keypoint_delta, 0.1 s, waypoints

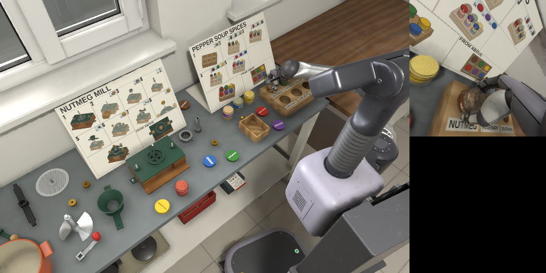R 305 950 1013, 1 100 0, -16 0 99, 44, tips 13 11 105, 20 68 106, 5 67 106, -8 37 47. Base. Camera 1019, 0 79 61, 100 0 0

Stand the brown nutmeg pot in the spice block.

R496490500500500487496500513t500490499i500509500m500509500r500499502 B500500499
